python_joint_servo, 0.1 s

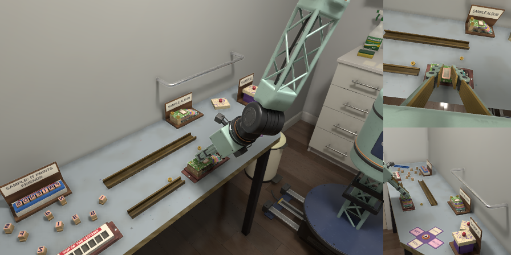R joints 22 52 109 95 -35 -32, 710 -483 68, -1 -61 -79, -100 3 0, 27. Torso joints 158. Camera 1249 4 726, -56 -58 -59, -72 69 1
arm.servo_j([0.384, 0.916, 1.896, 1.660, -0.610, -0.550])
arm.gripper.move(0.027)
torso.move(0.158)

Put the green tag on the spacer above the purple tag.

arm.servo_j([0.384, 0.915, 1.896, 1.660, -0.609, -0.550])
arm.gripper.move(0.026)
